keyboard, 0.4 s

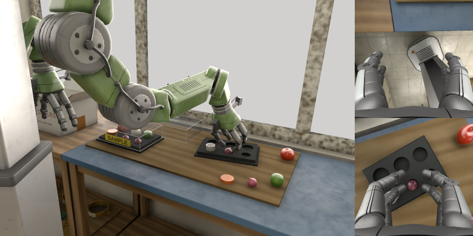R 193 396 890, 33 89 31, 69 0 -72, 34, tips 18 -25 147, 18 25 147, -18 25 147, -18 -25 147. L -369 296 810, 5 100 1, 84 -3 -54, 126, tips 18 74 147, 18 -74 147, -18 -74 147, -18 74 147. Base. Camera 455, 1 33 94, 100 -2 0

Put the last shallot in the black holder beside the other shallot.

R> d14 r18 s77 k1 e9 j2 z3
